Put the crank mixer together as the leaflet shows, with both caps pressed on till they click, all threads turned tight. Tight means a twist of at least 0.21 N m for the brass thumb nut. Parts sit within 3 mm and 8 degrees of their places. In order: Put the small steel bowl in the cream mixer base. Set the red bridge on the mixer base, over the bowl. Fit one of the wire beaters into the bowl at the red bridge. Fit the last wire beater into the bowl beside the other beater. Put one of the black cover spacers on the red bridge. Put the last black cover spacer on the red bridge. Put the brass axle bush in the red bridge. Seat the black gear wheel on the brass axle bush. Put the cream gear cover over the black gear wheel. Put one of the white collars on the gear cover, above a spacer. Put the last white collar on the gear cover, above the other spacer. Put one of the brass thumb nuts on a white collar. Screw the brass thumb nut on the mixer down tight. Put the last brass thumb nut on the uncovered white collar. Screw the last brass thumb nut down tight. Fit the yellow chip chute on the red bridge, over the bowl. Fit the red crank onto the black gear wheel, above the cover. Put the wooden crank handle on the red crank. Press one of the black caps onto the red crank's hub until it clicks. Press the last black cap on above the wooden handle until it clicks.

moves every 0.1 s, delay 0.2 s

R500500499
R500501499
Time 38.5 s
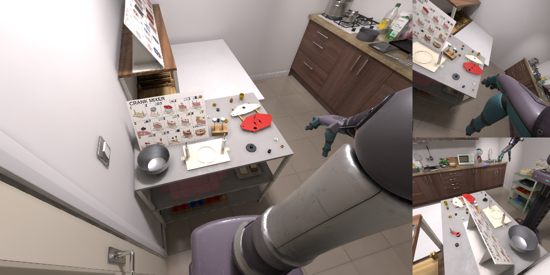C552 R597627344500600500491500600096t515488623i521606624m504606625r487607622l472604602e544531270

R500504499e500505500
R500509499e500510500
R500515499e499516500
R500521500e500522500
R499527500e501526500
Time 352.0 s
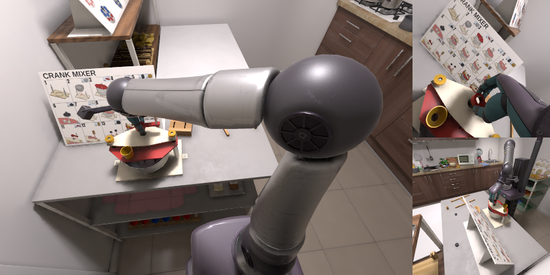C552 R443615353501600502466498594023t515528624i524566625m506564625r490543556l478542551e525532282

R501507499
R501507499e500502506
R501507499500501500500
R502507499500502500500
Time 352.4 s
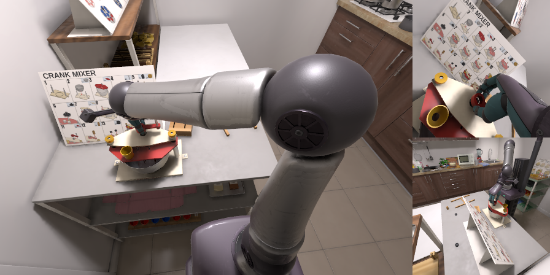C552 R443617353500600502465498594023t515528624i524566625m506564625r490543556l478542551e525533283

R501499499500500500500
R501499499500501500500
hold
hold
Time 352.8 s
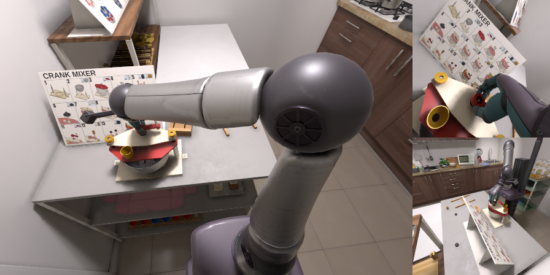C552 R443618353500600502466498594023t515527624i524566625m506564624r490543556l478542551e525533284

hold
hold
R502499500500504500500
R502498500500506500500
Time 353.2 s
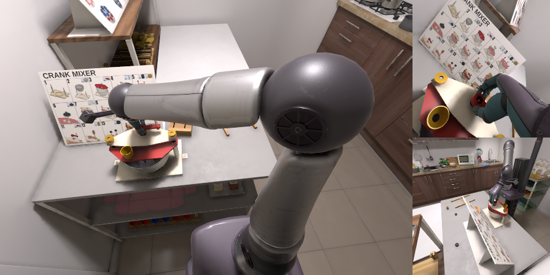C552 R443618353500600502467498594023t515527624i524566625m506564625r490543556l478542551e525533284

R502499500500506500500
R501499499
R501500498
hold
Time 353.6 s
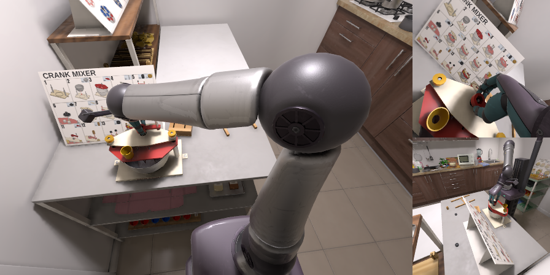C552 R443618353500600502471498596023t515527624i524566625m506564625r490543556l478542551e524533284

hold
R502500498
hold
R502500499
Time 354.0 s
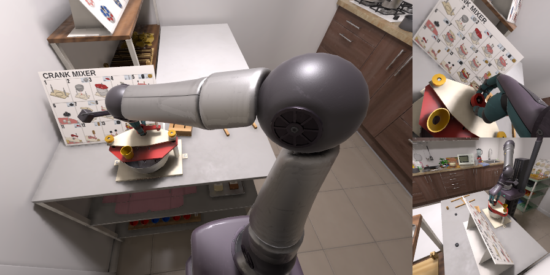C552 R443618353500600502473498596023t515527624i524566625m506564625r490543556l478542551e524533284

R502500500
hold
hold
R501500500
R500500500
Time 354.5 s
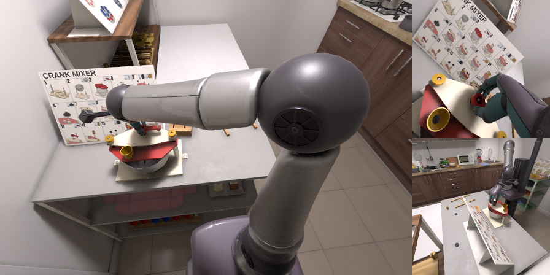C552 R443618353500600502473498596023t515527624i524566625m506564625r490543556l478542551e524533284

R500500499
hold
R501500498
hold
hold
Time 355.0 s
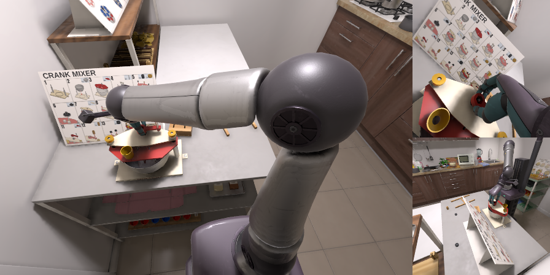C552 R443618353500600502473498596023t515527624i524566625m506564625r490543556l478542551e524533284

hold
R502500499
R502502500
R502504500500499500500
R501505500
R501505499
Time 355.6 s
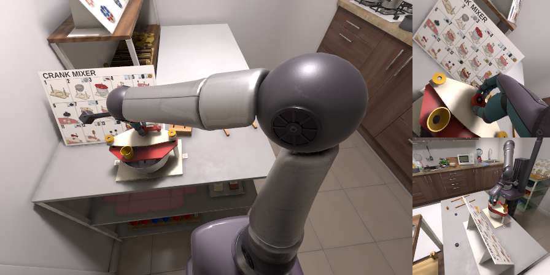C552 R443619353500600502473498596023t515527624i524566625m506564625r490543556l478542551e524533284

R501505499500499500500
R501504499t501516496i499491498m500492497
Rt499500500i500499500m500499500
Rt500498500i500502500m500502500
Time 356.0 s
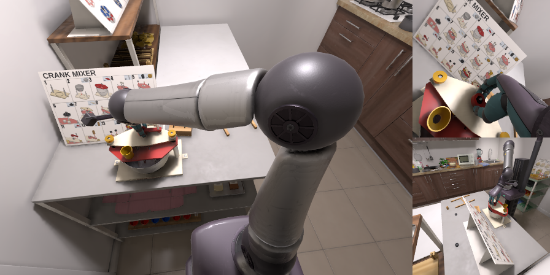C552 R443621353501600502471498596023t515527624i524566625m506564625r490543556l478542551e524533285

Rt500496500i500504500m500504500
Rt501491500i500511500m500511500r500499502l500499501
Ri500510500m500512500r500498506l501497503
Rt500495500i500505500m501508500r500499504l500499504
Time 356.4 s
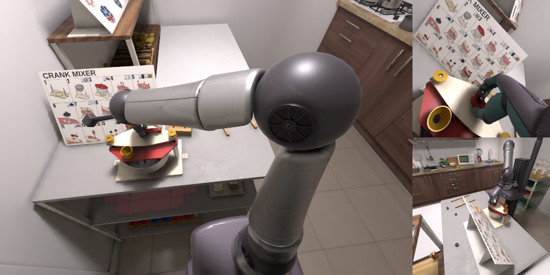C552 R443621353501600502471498596030t515524624i524569626m506567625r490543556l478542551e523533285

Rm501502500r500499503l500499503
Rt500501500r500499505l500499506
Rr500499505
hold
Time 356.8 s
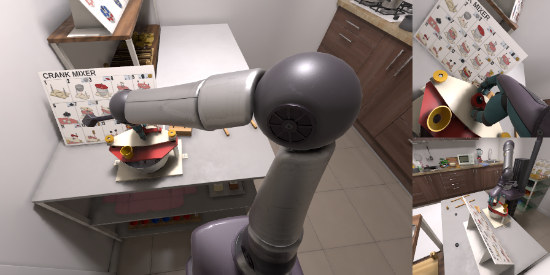C552 R443621353501600502471498596044t515517624i524576626m506576625r490541560l478540555e523533285

Rr500500502
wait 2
R501490499
R502481501t500505500i500494500m500496500
R504475511500501500500
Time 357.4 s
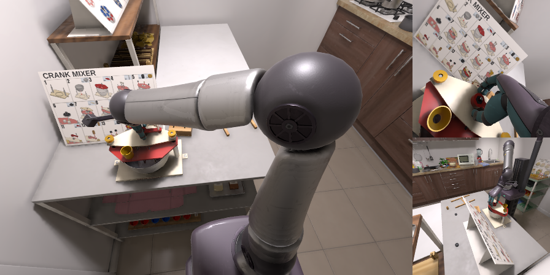C552 R443621353501600502471498596043t515518624i524576626m507576625r490540566l478539559e523533285

R507475523500502500500t500505500m500495500
R513481540500504500500t500506499i500497499
R521487553499506500500t500500499i500499500m500501500
R530496559499507500500t499500500m500500501
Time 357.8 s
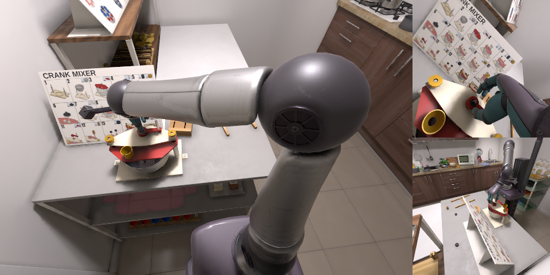C552 R444615356501600502472498596034t515522625i524571626m507572625r490540566l478539559e524533284

R538503560500507501500t500498500i500501500
R543511558500506501500m500499500
R546516555500506500500
R546519555500506500500
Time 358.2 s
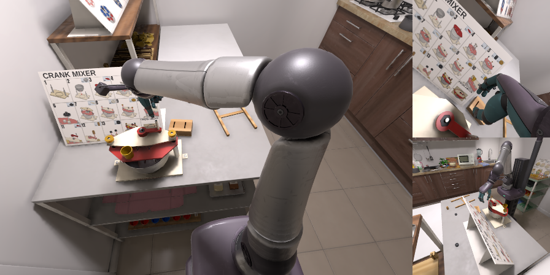C552 R451613372501600501478499598032t515523624i524570626m507571626r490540566l478539559e525535290

R544520555500506500500
R542520557501506500500
R541521558501505500500
R540521559501505500500
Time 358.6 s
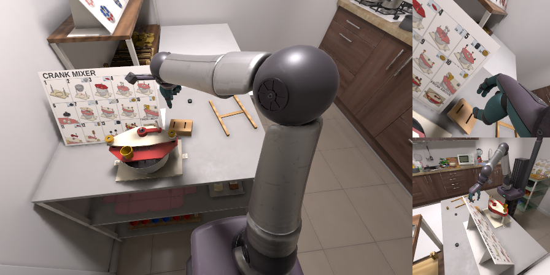C552 R465619390501600500485500599033t515523624i524570625m507571625r490540566l478539559e526538298

R539522559500505501500
R539522559500505501500e510528542
R539522559500505501500e511531542
R539521559500505500500e511534542
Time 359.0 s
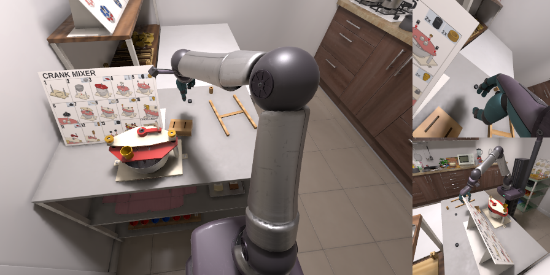C552 R478625408501600500490500600033t515523624i524570625m507571625r490540566l478539559e528544310

R539521559501506500500e509537541
R539521558501506500500
R540522558501506500500
R539521557500505500500
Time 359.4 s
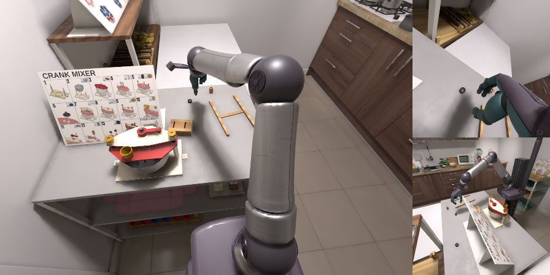C552 R489632426500600500495500600033t515523624i524570625m507571625r490540566l478539559e532554323

R537521555500505500500
R532517546
R524513535501503500500
R515508521501502500500
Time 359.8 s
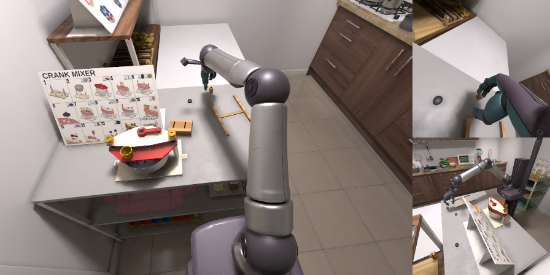C552 R501639444500600499501501600033t515523624i524570625m507571625r490540566l478539559e534568335

hold
R504501503
hold
hold
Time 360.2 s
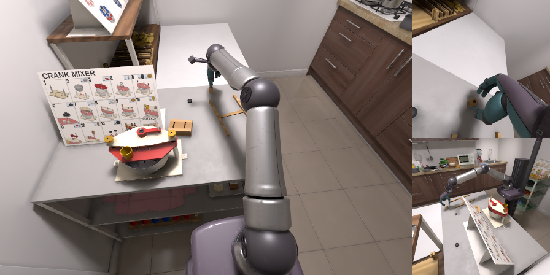C552 R508643453500600500504500600033t515523624i524570625m507571625r490540566l478539559e534578340

hold
R501505500
R501511501
R501517501
R500519501
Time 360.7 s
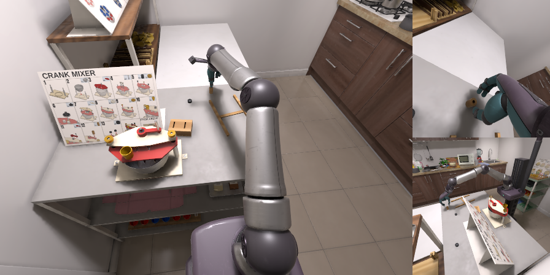C552 R508643453500600500504500600033t515523624i524570625m507571625r490540566l478539559e534578341

R500518500
R500515499
R501510499
hold
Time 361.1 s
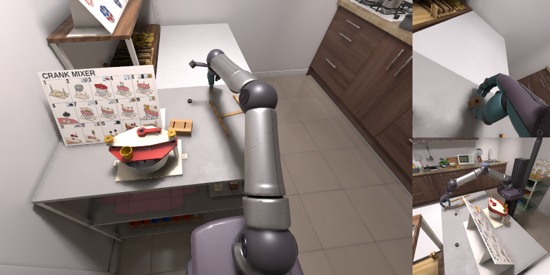C552 R508648454500600500504500600033t515523624i524570625m507571625r490540566l478539559e533580342

hold
hold
Rt500504500i500496500m500495500
hold
